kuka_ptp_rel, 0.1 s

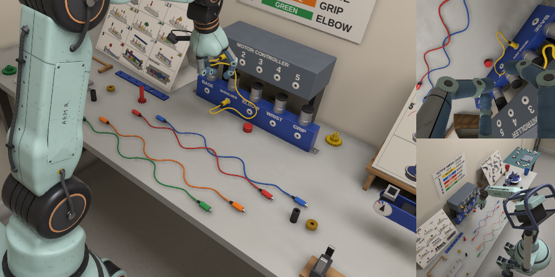R joints -2 -2 98 -2 56 3, 477 13 216, 28 -1 -96, 96 1 28, 34, tips 0 4 136, 31 18 147, -31 18 146. Torso joints 118. Base. Camera -253 -500 729, 63 44 -64, 62 -78 8

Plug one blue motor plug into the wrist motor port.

PTP_REL {A1 0.84, A2 0.01, A3 1.47, A4 0.41, A5 -2.19, A6 -1.45}
GRIP(47.1)
SET_thumb({thumb_x 0.0, thumb_y 4.6, thumb_z -5.3})
